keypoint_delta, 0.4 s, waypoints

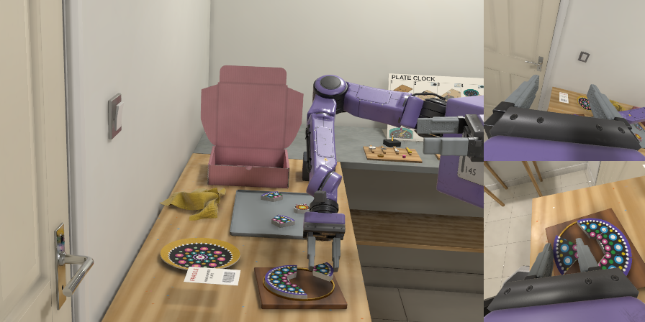R 214 676 1496, -4 70 -72, -100 0 5, 45. L 347 302 1248, -99 7 12, 11 -12 99, 94. Camera 742, 1 28 96, 100 -4 0

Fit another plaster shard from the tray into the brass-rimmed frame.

R499510499492498501511498498 L500500501500500499500499499
